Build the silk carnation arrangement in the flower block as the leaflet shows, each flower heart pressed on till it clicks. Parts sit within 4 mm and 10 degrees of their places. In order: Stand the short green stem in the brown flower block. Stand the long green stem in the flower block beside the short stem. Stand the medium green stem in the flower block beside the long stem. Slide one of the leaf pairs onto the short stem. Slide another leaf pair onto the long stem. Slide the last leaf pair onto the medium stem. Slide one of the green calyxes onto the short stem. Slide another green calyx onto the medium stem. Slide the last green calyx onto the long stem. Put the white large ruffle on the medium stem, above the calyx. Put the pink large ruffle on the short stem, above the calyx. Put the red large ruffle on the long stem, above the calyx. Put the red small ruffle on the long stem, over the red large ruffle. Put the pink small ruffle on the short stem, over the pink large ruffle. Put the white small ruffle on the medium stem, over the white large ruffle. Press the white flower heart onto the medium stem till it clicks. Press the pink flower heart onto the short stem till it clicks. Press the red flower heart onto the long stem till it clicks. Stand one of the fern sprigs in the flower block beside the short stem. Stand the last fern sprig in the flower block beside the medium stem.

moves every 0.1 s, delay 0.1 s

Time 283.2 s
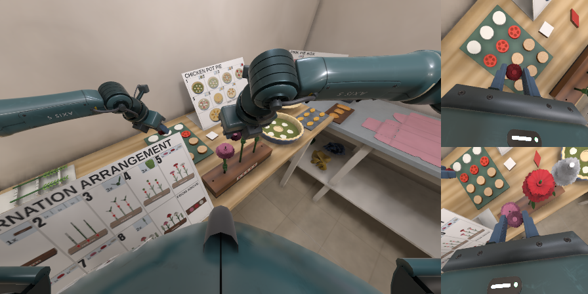C546 R508572329484586548594498534032e593522301 L446592363520586547592500462032e382536283 E500546

R495525495500493500500
R498513497500496500500 L500500500
R500504499
hold
hold
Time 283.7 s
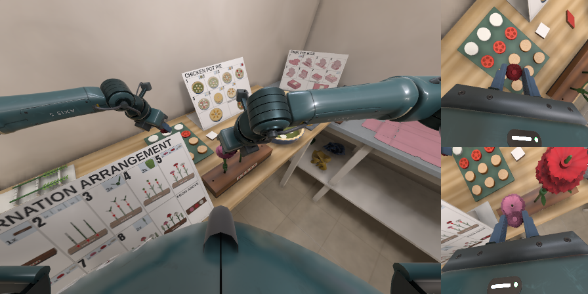C546 R507581327480586547590498543032e594529302 L448591363520586547592500461032e383535285 E500546

R495500509
R491501517
R491503517
R493504513
R496506507
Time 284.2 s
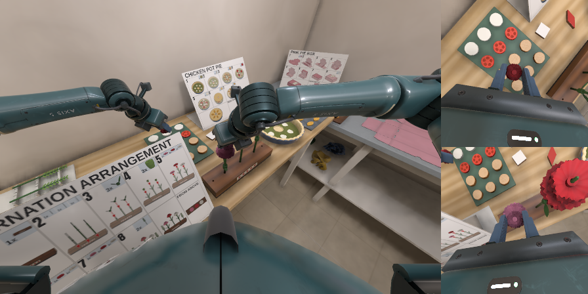C546 R503582333480586547590498543032e591529303 L448591363520586547592500461032e383535284 E500546

R498508502
R500505500
hold
hold
R500500500
hold
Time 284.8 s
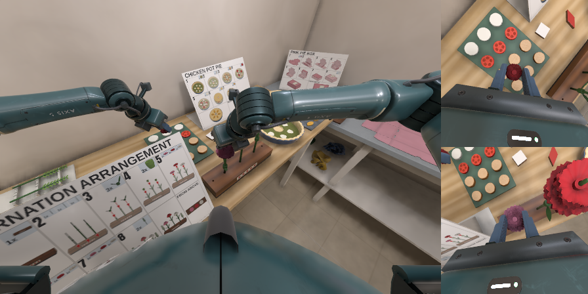C546 R503584334480586547590498543032e590531304 L448591363520586547592500461032e383535285 E500546

R500504500
R500508500
R499509500
R500512499499500500500
R501513499
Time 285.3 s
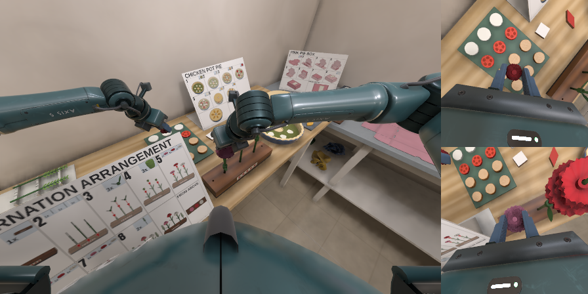C546 R502585334479585548590498543032e590532305 L447591364520586547592500461032e383535285 E500546

hold
hold
R502508500497500499509
R502503500
R501499500
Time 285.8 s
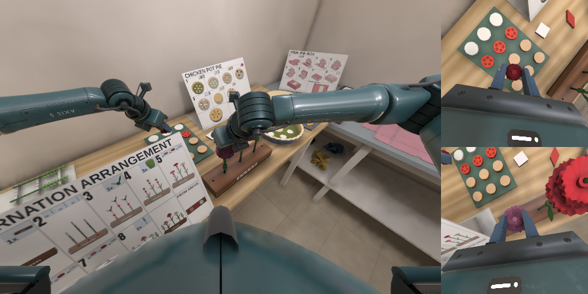C546 R502585334478586547590499543033e590532304 L448591363520586547592500461032e383535285 E500546

R500494500500500499509
R500494500
hold
hold
hold
R500503500
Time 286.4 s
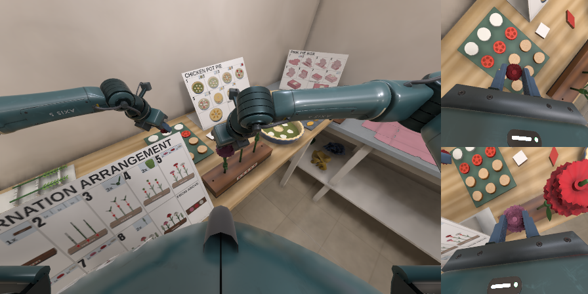C546 R503584334479586546590498543033e590531304 L448591363520586547592500461032e383535285 E500546

R500505500500501500518
R500504500
R500502500500500500500
hold
R500498499 L501499499
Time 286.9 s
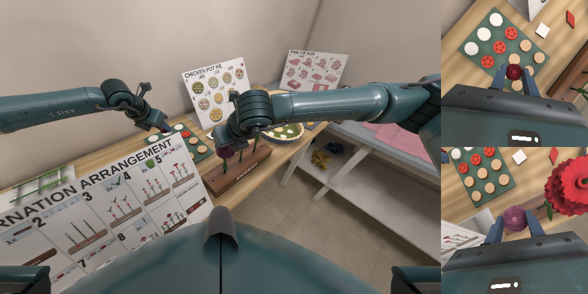C546 R503585334479586547590499543050e590532304 L448591363520586547592500461032e383535285 E500546

R503489495e502491498 L506491498
R508480490e509484494 L513482496
R522483489500501500500 L521471493
R536493490500502500505 L527464491
R545503494 L533462491500501500500
